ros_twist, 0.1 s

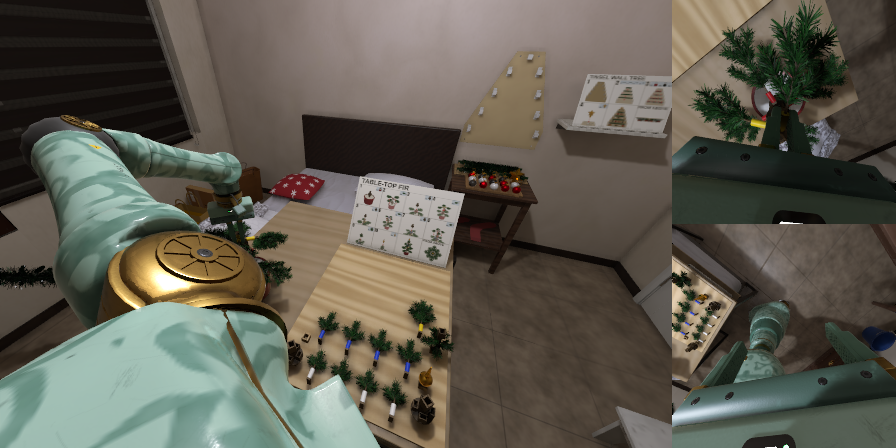R 338 -235 544, 0 0 -100, 0 -100 0, 110. L 123 701 268, -5 -4 -100, -99 14 5, 11. Base. Head 59 36. Camera 77 75 730, 42 69 -59, 85 -52 0

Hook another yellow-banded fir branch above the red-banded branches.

right_twist: {linear: {x: 0.000, y: 0.000, z: 0.000}, angular: {x: 0.00, y: 0.00, z: 0.00}}
right_gripper: {position: 0.110}
left_twist: {linear: {x: -0.007, y: 0.001, z: -0.060}, angular: {x: 0.00, y: 0.05, z: 0.00}}
left_gripper: {position: 0.000}
cmd_vel: {linear: {x: 0.000, y: 0.000}, angular: {z: 0.00}}
head: {pan: 0.00, tilt: 0.00}
